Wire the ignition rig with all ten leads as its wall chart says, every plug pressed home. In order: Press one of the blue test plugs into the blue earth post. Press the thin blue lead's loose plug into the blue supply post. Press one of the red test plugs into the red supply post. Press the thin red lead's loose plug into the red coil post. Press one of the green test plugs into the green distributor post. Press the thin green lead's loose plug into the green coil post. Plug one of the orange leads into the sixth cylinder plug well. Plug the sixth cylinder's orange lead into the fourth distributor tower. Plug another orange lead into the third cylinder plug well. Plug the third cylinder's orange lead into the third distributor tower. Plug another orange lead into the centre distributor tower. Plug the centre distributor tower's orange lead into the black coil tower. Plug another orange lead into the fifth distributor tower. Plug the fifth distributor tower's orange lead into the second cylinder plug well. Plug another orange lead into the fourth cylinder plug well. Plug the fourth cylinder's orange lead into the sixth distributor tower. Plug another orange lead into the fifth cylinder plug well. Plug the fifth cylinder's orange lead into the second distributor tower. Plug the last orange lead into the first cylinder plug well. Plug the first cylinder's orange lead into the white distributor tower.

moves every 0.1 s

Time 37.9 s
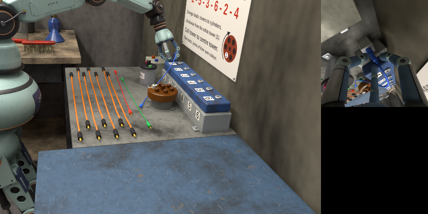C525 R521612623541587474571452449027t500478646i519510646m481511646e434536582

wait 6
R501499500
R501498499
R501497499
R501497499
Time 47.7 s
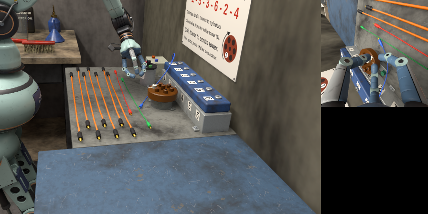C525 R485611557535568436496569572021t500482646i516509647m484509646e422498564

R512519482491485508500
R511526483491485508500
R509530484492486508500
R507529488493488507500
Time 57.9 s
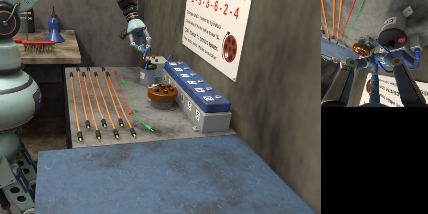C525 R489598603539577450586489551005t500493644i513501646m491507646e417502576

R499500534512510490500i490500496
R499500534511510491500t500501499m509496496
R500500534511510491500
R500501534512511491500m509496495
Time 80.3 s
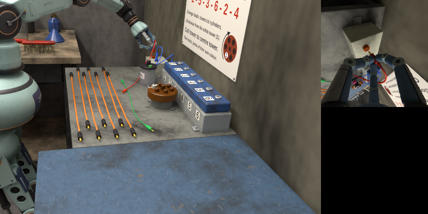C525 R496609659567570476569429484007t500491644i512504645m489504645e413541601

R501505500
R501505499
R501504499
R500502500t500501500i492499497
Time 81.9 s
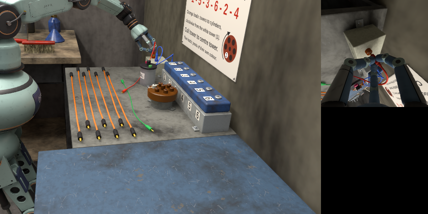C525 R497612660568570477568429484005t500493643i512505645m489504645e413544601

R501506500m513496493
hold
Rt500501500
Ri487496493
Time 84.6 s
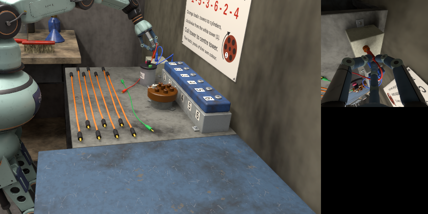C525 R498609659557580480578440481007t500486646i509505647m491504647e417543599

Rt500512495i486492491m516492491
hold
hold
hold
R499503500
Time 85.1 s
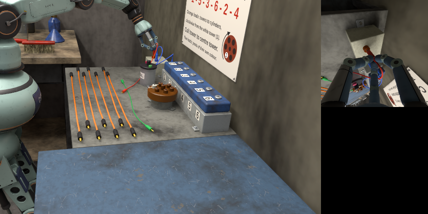C525 R498609659557580480578440481005t500488646i509504646m492504646e417543599

R498506499
R498508499
R499511500
R500513500
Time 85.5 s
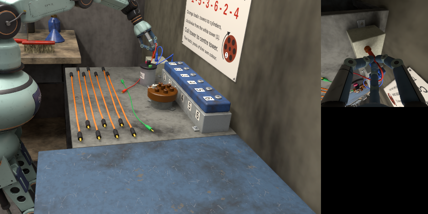C525 R498610659557579480577439481004t500491645i509506646m492505647e417542599

R500514500
hold
R501512500m515489491
hold
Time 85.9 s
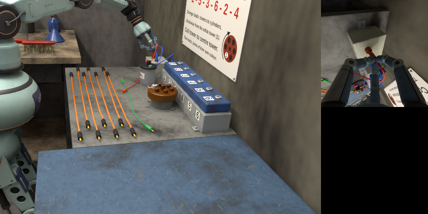C525 R497611659558579481577439480004t500493644i509508646m492507647e416543599

hold
hold
hold
R500510499
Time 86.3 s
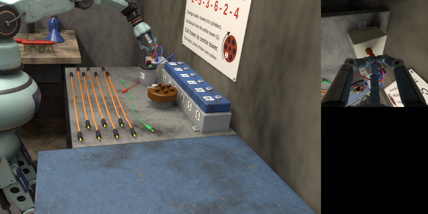C525 R497611659558579480577439481004t500492644i509507646m492506647e416544599

hold
hold
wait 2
R501506499t500504498i488491493m513491492
R501502499t500498500i495495497m505495496
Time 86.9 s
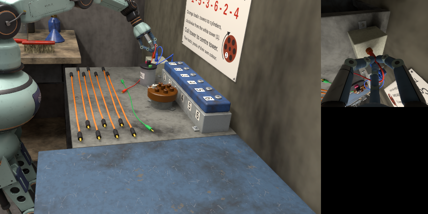C525 R497611659558579480577439481004t500492644i509507646m492506647e416543599

Rt500489502i506502500m493502499
R500503500t500488502i509505500m489505500
Rt500489502i510505500m489506500
Rt500495501m493504501
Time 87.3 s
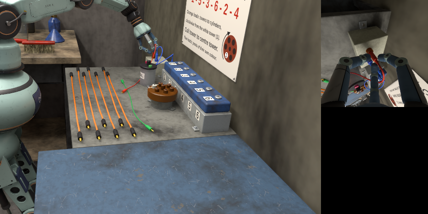C525 R497612659557580480577440481023t500480646i516510646m484509646e416543599

Ri503501500
Ri500500501
hold
hold
R495497501499499501500t500503499i498499499m502499499
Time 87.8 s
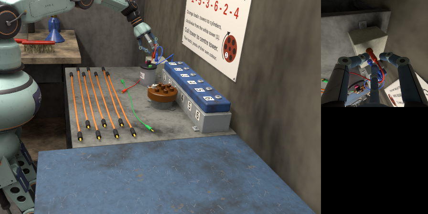C525 R497612659557580480578440481028t500478647i519511647m481511647e417543599

R489493503498497503500t500506498i493496497m507496497
R481488503497495505500t500502499i497498499m503499499
R475485501496493506500t500504498i493496497m506497497
R474484495494491508500t500499501i501501501m499501501
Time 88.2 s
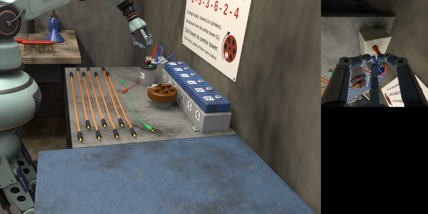C525 R488606660553583481583445492017t500483645i513507645m486508644e414535599

R476486489493489511500t500502500i498499500m501499500
R484491481493489512500t500505499i494497498m505496498
R490495475492488512500t500498500i502501501m497501501
R494498472492488511500t500497501m497502502
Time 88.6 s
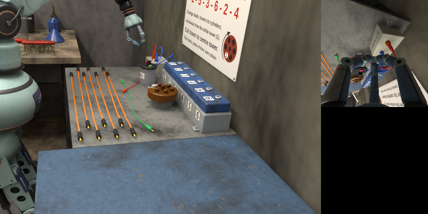C525 R481603651542589480591460513015t500484645i512507645m487507644e412521594

R496499470492489511500
R496499469492489512500t500499501
R496499470492488512500i501501501
R497500469492488511500
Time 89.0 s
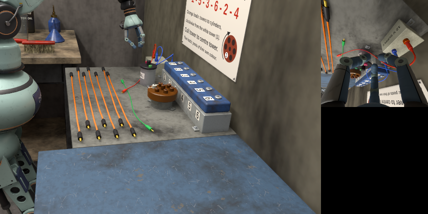C525 R479602638530592476592479533021t500481646i516509646m484509646e414512587

R497500469492489511500
R496500470492489512500
R496500470492489512500
R496500470492488511500
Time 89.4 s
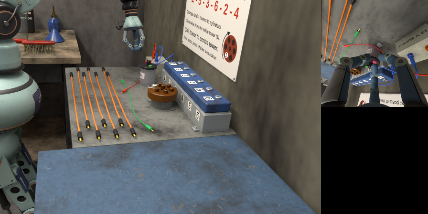C525 R477602624519593469586499550022t500481646i516509647m484509646e416507581

R496500470492488511500
R496501470492489511500
R496502470492488511500
R497502470492488511500
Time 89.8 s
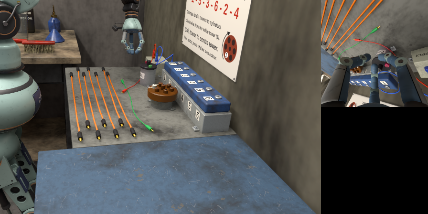C525 R475603611510592461574519564022t500481646i516509647m484509646e418504577

R497502471492489511500
R496504471492489511500
R496506471492488511500
R497507472492488511500
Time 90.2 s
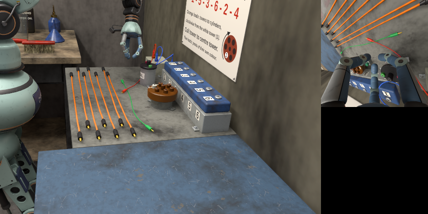C525 R473605597503588452557538573022t500481646i516509647m484509646e420503574

R496508472492488511500
R496510473492488511500
R497513474492489511500
R497518475492489511500
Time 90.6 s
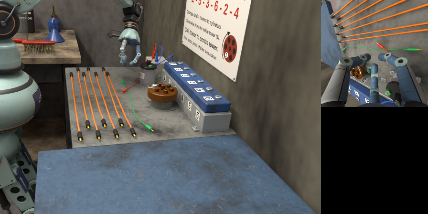C525 R471610585497582442535555576022t500481646i516509647m484509646e422504573

R497522476493488511500
R497530478493489510500
R498535482493489509500
R499534487494491508500
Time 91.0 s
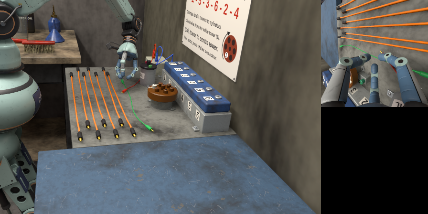C525 R470623576496575434513566574022t500481646i516509647m484509646e427512575

R499530491495494506500
R500521496497496503500
R500513498499497502500
hold
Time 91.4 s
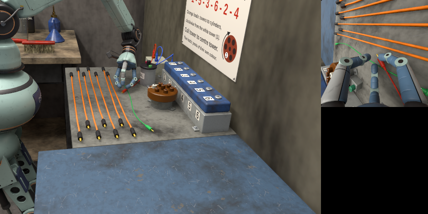C525 R469631574496572431505570572022t500481646i516509647m484509646e430520577

hold
R500500500
hold
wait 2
R500502497501500500500
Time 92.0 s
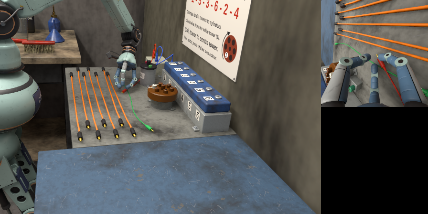C525 R469631574496572431505569572022t500481646i516509647m484509646e430520577

R499504493502501500500
R499507492502501500500
R499510493502500500500
R500510495
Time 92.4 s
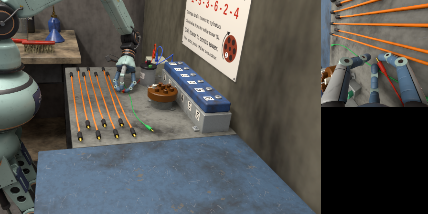C525 R469635571495574433506567574022t500481646i516509647m484509646e431519576

R501507499
R501504504499500500500
R501502508498500500500
R501502512497500500500
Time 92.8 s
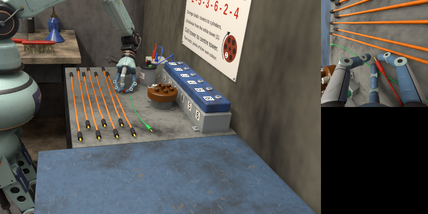C525 R469636572495573431506569572020t500481646i516507646m484507646e432522577

R501501515497500500500i501503500
R501501514497500501500i501504501m500503501
R501501510497500501500
R501501506i501504501m500504501
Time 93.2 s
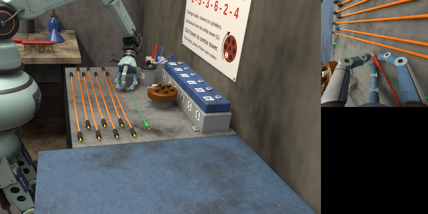C525 R470636577494569428505572569020t500481646i516507646m484507646e431527580

R501500503
Ri501505501
R501500501m499505501
hold
Ri501505501
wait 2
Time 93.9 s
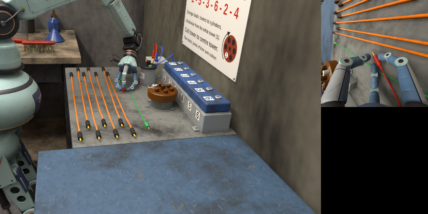C525 R470636577494569428505572569021t500481646i516509646m485509646e431527581

R502501503498503500500
R503502505497506500500m498505501
R502505504498504500500
R501506502m497504502
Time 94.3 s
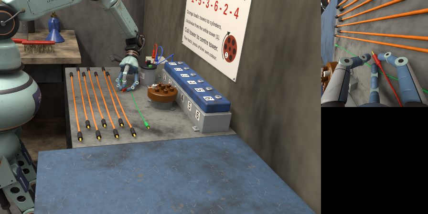C525 R471636578490567427509574567020t500481646i517507646m485508646e433531581

R500505501t500505500i496501501m502500501
Ri496501501
R500504500t500505500i495501501m503500501
Rt500504500i494501500m505501500
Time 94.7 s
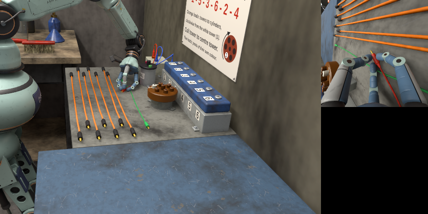C525 R471636579491567427509574567013t500486646i514504646m486504646e433532582

Rt500503499i495501499m505501499
Rt500506497i490499496m510499496
Rt500507496i489498495m511498495
Rt500506498m510498496
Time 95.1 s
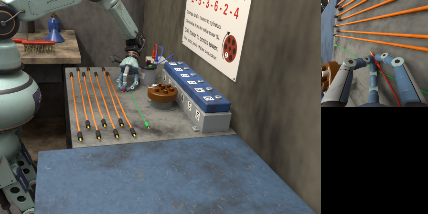C525 R471637579491567427509574567008t500489645i512503646m488503646e433532582

Rt500505498
hold
hold
hold
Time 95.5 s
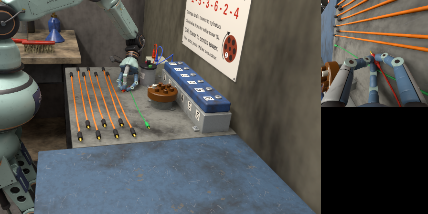C525 R471637579491567427509574567007t500491645i512503646m488503645e433532582

hold
hold
hold
hold
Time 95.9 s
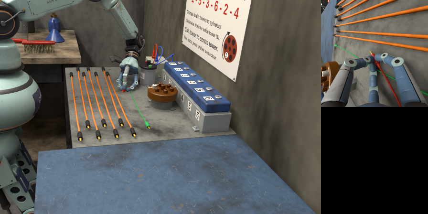C525 R471637579491567427509574567007t500491645i512503646m488503645e433532582

hold
hold
hold
hold
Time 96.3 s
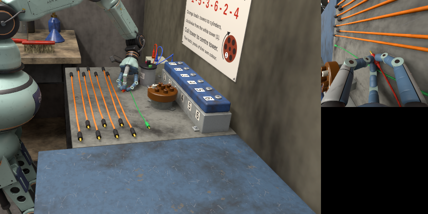C525 R471637579491567427509574567007t500491645i512503646m488503645e433532582

R500499500
R500495500
R499486499
R499478499
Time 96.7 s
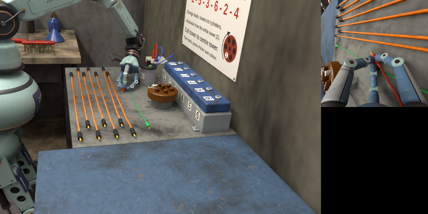C525 R471635579490567427509574567006t500491645i512503646m488504646e432530581

R500484500
R500495500
hold
hold
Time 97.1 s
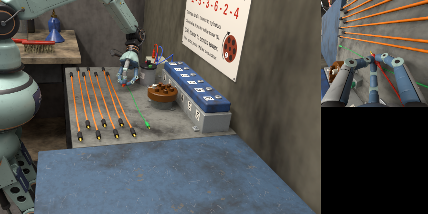C525 R471630579490567427509574567006t500491645i512503646m488504646e431527580

R500494500501501498500
R500487500503502497500
R499478500505504495500
R499471500507505493500
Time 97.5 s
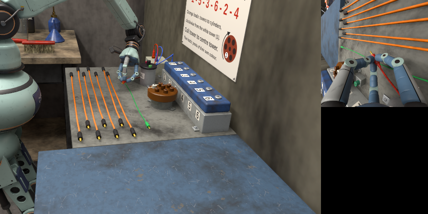C525 R470624579491571430514571569006t500491645i512503646m488504646e430520578

R500465501510506491500
R500463502511508489500
R500464503511508489500
R500468504512508489500
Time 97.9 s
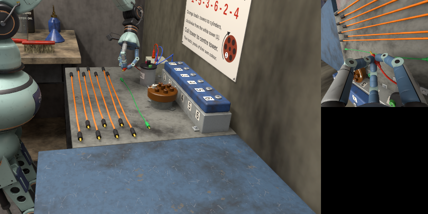C525 R471609580497582443532555577006t500491645i512503646m488504646e423502570

R500473506512508489500
R501476508512508488500
R501481510512508489500
R501484511512508489500
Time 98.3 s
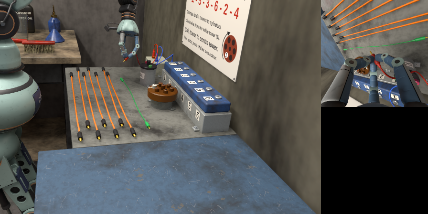C525 R471599584506591458550533580006t500491645i512503646m488504646e415490562

R501488512512508489500
R501490513512508488500
R502492515512508488500
R502494516512508489500
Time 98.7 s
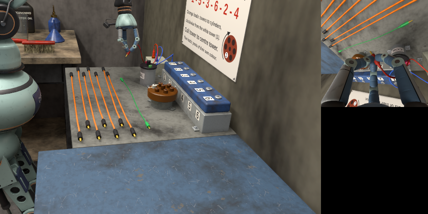C525 R472594590519594473563509577006t500491645i512503646m488504646e408484558

R503497517512508489500
R503499518512508488500
R502500519512508488500
R502500519512508488500
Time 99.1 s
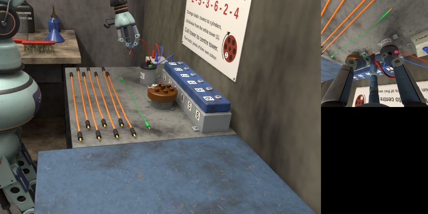C525 R474593599534593487572484567006t500491645i512503646m488504646e405481557

R503501519512507488500
R503503519512508488500
R505504518512508488500
R508506517512508488500
